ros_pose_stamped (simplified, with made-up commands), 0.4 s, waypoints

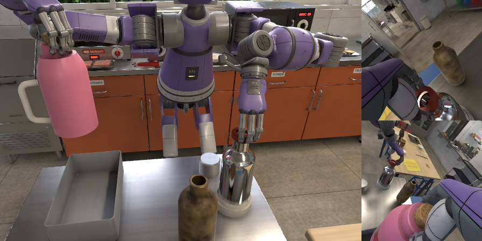R 441 -383 482, 0 0 -100, 64 77 0, 54, tips 15 13 124, 21 83 125, 3 82 126, -13 75 122. L 520 55 262, 1 0 -100, -97 26 -1, 44, tips 15 -16 124, 21 -76 125, 3 -74 125, -13 -69 122. Base. Camera 1068 -177 633, -86 11 -50, 13 99 0
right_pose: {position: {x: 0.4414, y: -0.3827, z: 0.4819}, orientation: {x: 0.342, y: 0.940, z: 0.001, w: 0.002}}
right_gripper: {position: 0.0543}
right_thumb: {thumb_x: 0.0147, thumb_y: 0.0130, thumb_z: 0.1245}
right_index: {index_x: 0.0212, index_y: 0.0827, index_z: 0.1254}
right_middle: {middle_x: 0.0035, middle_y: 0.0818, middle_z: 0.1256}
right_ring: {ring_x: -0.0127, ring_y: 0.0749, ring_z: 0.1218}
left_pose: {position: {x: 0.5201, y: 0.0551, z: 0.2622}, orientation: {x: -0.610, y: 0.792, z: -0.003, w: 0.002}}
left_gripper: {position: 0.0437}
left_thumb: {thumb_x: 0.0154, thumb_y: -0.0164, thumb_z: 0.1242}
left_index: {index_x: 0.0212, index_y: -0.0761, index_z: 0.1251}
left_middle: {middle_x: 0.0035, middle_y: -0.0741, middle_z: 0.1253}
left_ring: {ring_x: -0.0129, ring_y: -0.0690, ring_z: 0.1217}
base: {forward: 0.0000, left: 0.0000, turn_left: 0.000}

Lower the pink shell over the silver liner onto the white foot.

right_pose: {position: {x: 0.4414, y: -0.3824, z: 0.4824}, orientation: {x: 0.342, y: 0.940, z: 0.001, w: 0.002}}
right_gripper: {position: 0.0392}
right_thumb: {thumb_x: 0.0180, thumb_y: 0.0579, thumb_z: 0.1095}
right_index: {index_x: 0.0202, index_y: 0.0528, index_z: 0.1187}
right_middle: {middle_x: 0.0038, middle_y: 0.0642, middle_z: 0.1215}
right_ring: {ring_x: -0.0127, ring_y: 0.0747, ring_z: 0.1218}
left_pose: {position: {x: 0.5216, y: 0.0560, z: 0.2469}, orientation: {x: -0.610, y: 0.792, z: -0.004, w: 0.002}}
left_gripper: {position: 0.0288}
left_thumb: {thumb_x: 0.0162, thumb_y: -0.0331, thumb_z: 0.1212}
left_index: {index_x: 0.0208, index_y: -0.0644, index_z: 0.1230}
left_middle: {middle_x: 0.0038, middle_y: -0.0679, middle_z: 0.1240}
left_ring: {ring_x: -0.0129, ring_y: -0.0689, ring_z: 0.1217}
base: {forward: 0.0000, left: -0.0002, turn_left: 0.000}
